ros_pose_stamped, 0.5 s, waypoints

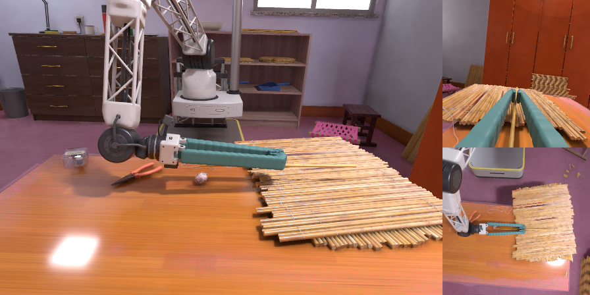R 874 243 521, -4 99 -11, 100 4 0, 4. Camera 1545 66 830, -92 4 -38, 3 100 2
pose: {position: {x: 0.8743, y: 0.2430, z: 0.5214}, orientation: {x: -0.516, y: -0.537, z: -0.463, w: 0.481}}
gripper: {position: 0.0040}

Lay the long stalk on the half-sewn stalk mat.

pose: {position: {x: 0.8382, y: 0.3530, z: 0.5021}, orientation: {x: -0.466, y: -0.580, z: -0.418, w: 0.521}}
gripper: {position: 0.0052}
